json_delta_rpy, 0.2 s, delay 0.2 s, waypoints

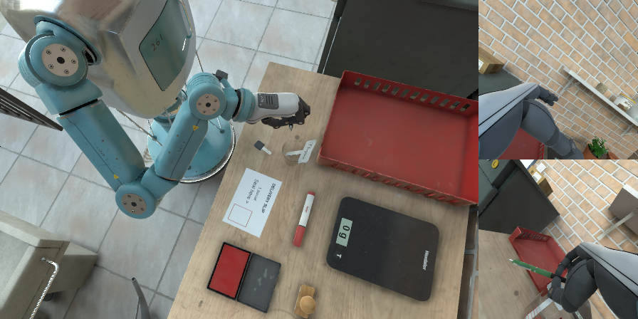R 530 -133 119, 38 7 -92, 85 36 38, 0, tips 18 35 106, 19 54 108, 7 45 63. L 474 14 412, 35 -93 -15, -94 -34 -5, 96, tips 15 12 123, 21 -106 124, 4 -106 125. Camera 557 -419 679, -19 28 -94, 93 35 -9

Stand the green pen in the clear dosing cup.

{"right": {"position": {"x": 4.6, "y": -41.9, "z": 38.1}, "rotation": {"roll": -12.1, "pitch": -11.2, "yaw": 8.1}, "thumb": {"thumb_x": 0.6, "thumb_y": 3.1, "thumb_z": -1.0}, "index": {"index_x": 0.5, "index_y": -3.6, "index_z": -1.9}, "middle": {"middle_x": 0.0, "middle_y": 0.0, "middle_z": -0.1}}, "left": {"position": {"x": -0.1, "y": 0.0, "z": 0.0}}}
